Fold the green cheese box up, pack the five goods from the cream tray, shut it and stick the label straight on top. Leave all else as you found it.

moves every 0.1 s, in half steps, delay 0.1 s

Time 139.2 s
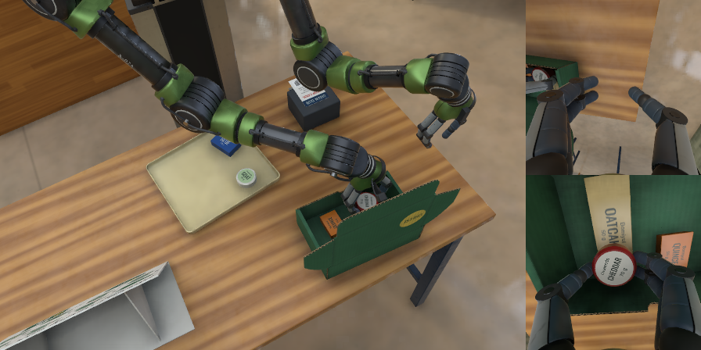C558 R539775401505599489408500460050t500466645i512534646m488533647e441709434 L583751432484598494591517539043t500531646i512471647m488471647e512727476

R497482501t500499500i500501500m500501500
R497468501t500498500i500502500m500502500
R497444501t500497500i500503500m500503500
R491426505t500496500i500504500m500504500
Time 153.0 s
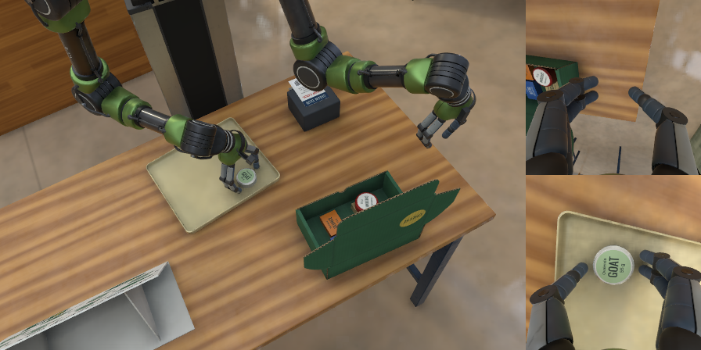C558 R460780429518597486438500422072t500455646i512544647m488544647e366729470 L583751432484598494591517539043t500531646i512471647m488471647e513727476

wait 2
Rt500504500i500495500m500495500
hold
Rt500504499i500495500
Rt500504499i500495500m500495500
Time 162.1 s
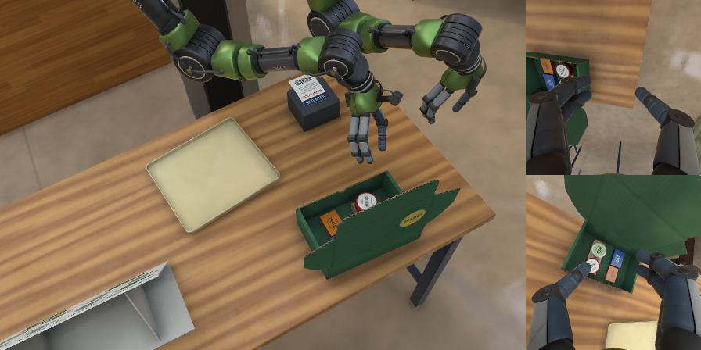C558 R540722407513576436442453433063t500459646i512539647m488539647e443694459 L585729437483598493590518539062t500540646i512461647m488461647e522704490

hold
hold
hold
hold
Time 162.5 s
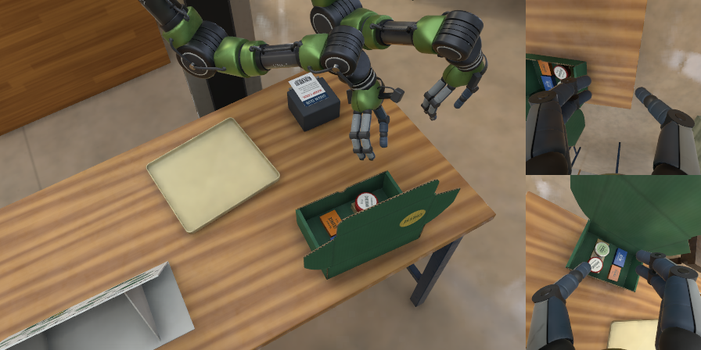C558 R540723407513576437442455433063t500459646i512539647m488539647e445695464 L584729436484599494591517539062t500540646i512461647m488461647e525703494

hold
hold
hold
hold
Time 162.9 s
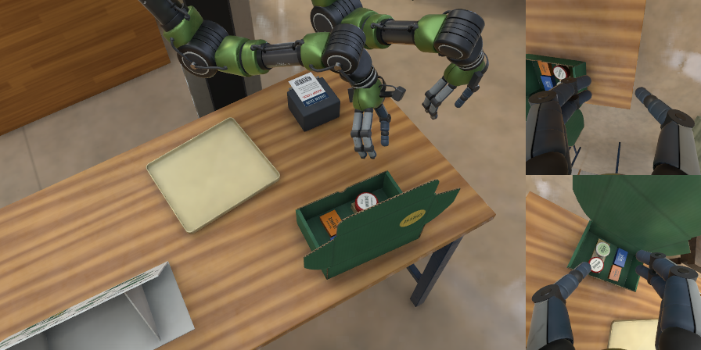C558 R541723409513576436442454433063t500459646i512539647m488539647e445694464 L586729438484598493591518539062t500540646i512461647m488461647e525704494

hold
hold
hold
hold
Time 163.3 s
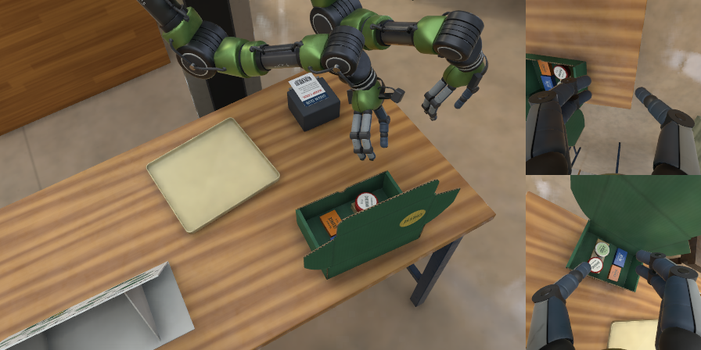C558 R540723407513576437442454433063t500459646i512539647m488539647e445694464 L585729437484599494591517539062t500540646i512461647m488461647e525703494

R491492490494494504500t500505500i500495500m500495500 L497500497493494506500
R483484473485484509500t500504500i500498500m500498500 L497502488484488512500
R469472445472470518500t500504499i500496499m500496499 L496506474469476526500
R459460423462458527500t500503500i500497500m500496500 L496510465457466538500
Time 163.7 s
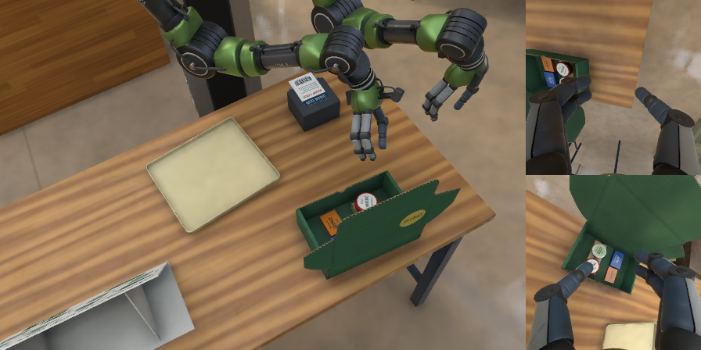C558 R539722405514574434447449432057t500462646i512537647m488537647e445694463 L585730436480597488588523541062t500540646i512461647m488461647e525703494

R448450403456448535500t500505500i500495500m500495500 L494514458452456549500
R445446395454442541500t500505500i500495500m500495500 L495514456453452554500
R442442387458440547500t500505500i500495500m500496500 L495514456457448560500
R443442386463440549500t500505499i500496499m500496499 L493512456462446562500
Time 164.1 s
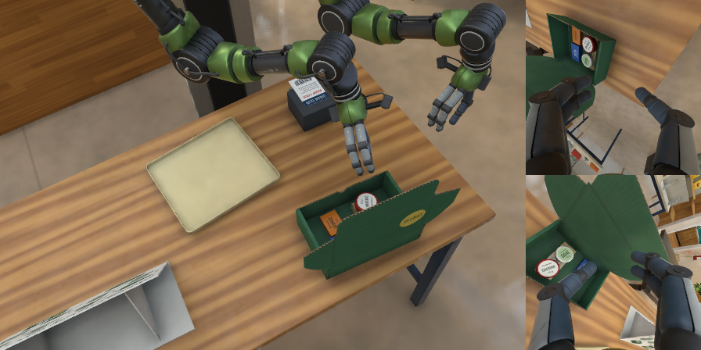C558 R532713389523559423479426436047t500468646i512532647m488532647e443695460 L584732428463582457566556550062t500540646i512461647m488461647e529703496

R454450390472448544500t500501500i500498500m500498500 L493512456469444565500
R469464397481458538500 L493512456475444568500
R487486414491472526500 L492512457480444570500
R503506429497486516500 L492510459486444572500
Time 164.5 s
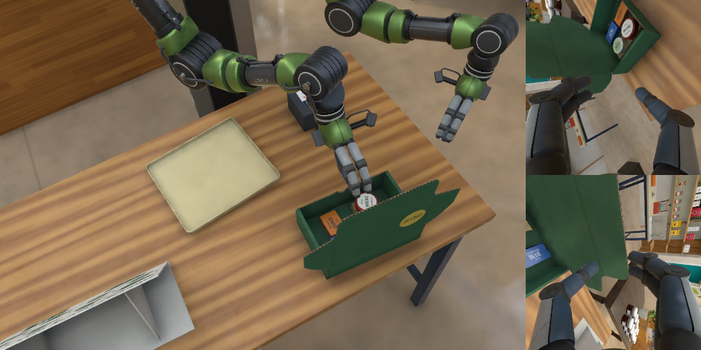C558 R525706371532554422516416448042t500470645i512529647m488529647e443692453 L583734420454556431523582552062t500540646i512461647m488461647e534702497

R507528453501494507500 L491508461490446572500
R507542470 L491508461494448574500
R501542487502500501500 L489508460499450576500
R500534496 L487506459503452578500
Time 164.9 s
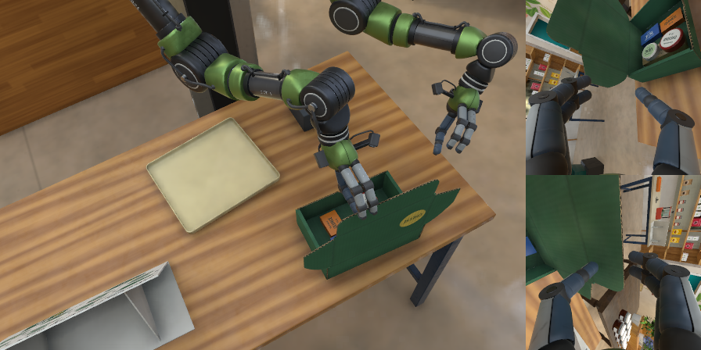C558 R527711363533556424522417449042t500470646i512529647m488529647e446688447 L582735412460534415472584547062t500540646i512461647m488461647e536701498

L487506459507454579500
R497508501 L487506459509456580500
L487504459510458581500
L487504459512462582500
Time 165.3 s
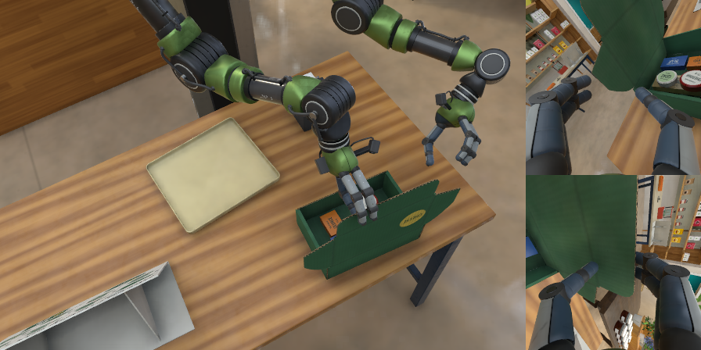C558 R527714362532556424522417448042t500470646i512529647m488529647e446688447 L581736405471521407427559536062t500540646i512461647m488461647e537700497

L487504459513466580500
L488504462512468577500
L489502469511476564500
L492500479508482547500
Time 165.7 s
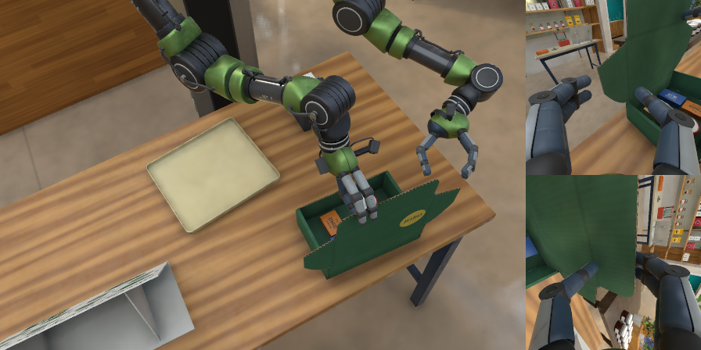C558 R527714362532556424522417448042t500470646i512529647m488529647e446688447 L579737398482517403404517521062t500540646i512461647m488461647e538699495

L492498488505490528500
hold
hold
L497498501
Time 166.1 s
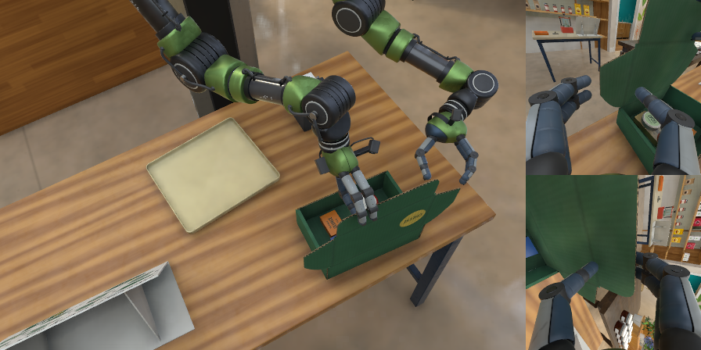C558 R527714362532556424522417448042t500470646i512529647m488529647e446688447 L579737395485518403401500516062t500540646i512461647m488461647e538699494

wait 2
R496498505t500505500i500495500m500495500
R495496507
R494496508t500505500i500495500m500495500
R494498508t500505500i500495500m500495500
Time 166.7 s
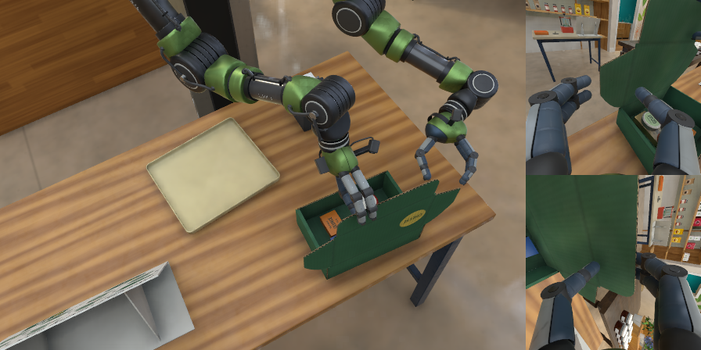C558 R527714362532556424522417448036t500473646i512526647m488526647e445688447 L579737395485518403401500516062t500540646i512461647m488461647e538699494

R494500508498500499500t500505500i500495500m500495500
R494502508496500498500t500505500i500495500m500495500
R493502510495500498500t500505500i500495500m500495500
R493504510493500497500t500505500i500495500m500495500
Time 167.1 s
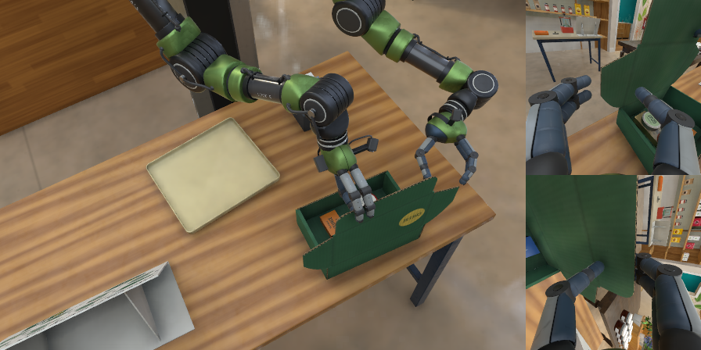C558 R526714364532555423522417449025t500479646i512521647m488521647e445689448 L579737395485518403401500516062t500540646i512461647m488461647e538699494

R493512512482500492500t500505500i500495500m500495500
R491524516469500486500t500501500i500499500m500499500
R491534516454500480500t500505498i500495498m500494498
R492546514446500479500t500509496i500489496m500489496
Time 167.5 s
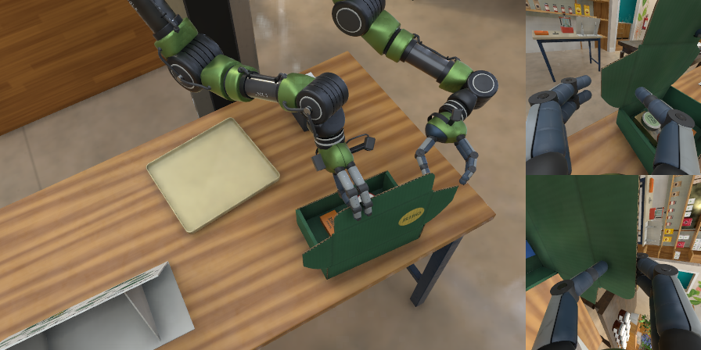C558 R526715365534547419518412457018t500484646i512519647m488519647e441693452 L579737396485518403401500516062t500540646i512461647m488461647e538699494

R492554508441500476500t500512495i500484494m500484494
R496562500437500475500t500509496
R498562495435500474500t500505499
R500560496440498474500i500492498m500491498
